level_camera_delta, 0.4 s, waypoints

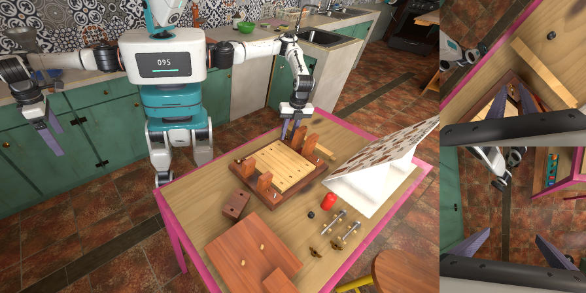R -576 504 571, 0 100 0, 50 0 -87, 128. L 315 609 731, -1 100 0, 100 1 -1, 32. Base. Camera 678, 1 68 73, 100 -1 0

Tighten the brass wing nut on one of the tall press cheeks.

R500500500 L499490499500459500500 B500500500
